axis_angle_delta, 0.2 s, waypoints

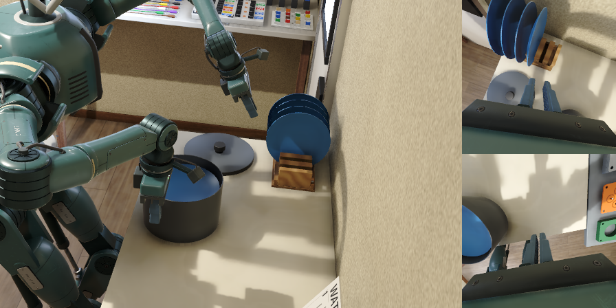R 343 -270 183, -1 0 -100, 0 -100 0, 5. L 522 166 212, 45 11 -89, 15 -99 -5, 18. Base. Camera 518 -1336 1081, -2 83 -56, 99 8 8

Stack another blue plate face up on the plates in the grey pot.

right position: 0.0 0.0 0.0; gripper: 0.7
left position: 4.1 2.9 -0.5; rotation: 0.81 -0.57 0.11 10.1
base: 0.0 0.0 0.0
